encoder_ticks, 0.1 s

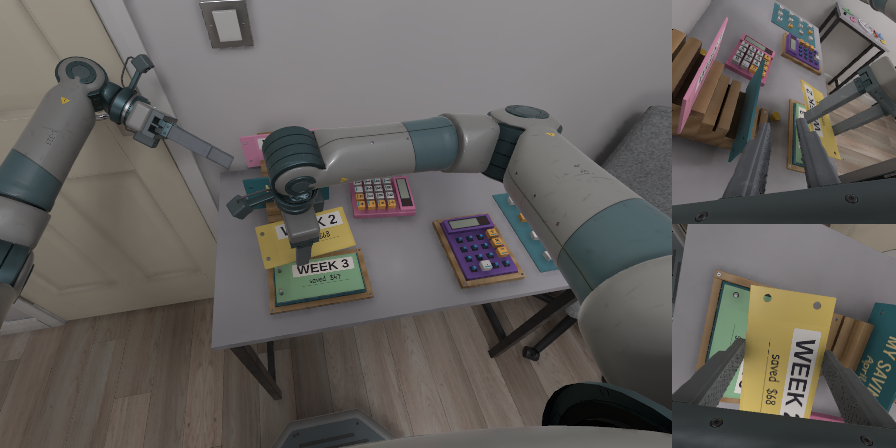R joints 73 19 -85 120 -118 96 -1, 512 2 121, 23 6 -97, 96 14 24, 91. L joints 59 28 -40 69 -72 97 -28, 662 119 211, -27 -79 -55, -79 -14 60, 30. Torso joints 721. Base. Head -10 53. Camera 130 -12 658, 59 -11 -80, -17 -98 0
2880,2268,1085,3414,704,3139,2036,91,2715,2367,1594,2832,1226,3150,1724,30,721,0,0,2048,1934,2646

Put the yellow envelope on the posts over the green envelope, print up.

2840,2268,1091,3372,784,3153,2077,86,2755,2349,1583,2789,1162,3132,1581,30,721,0,0,2048,1934,2646
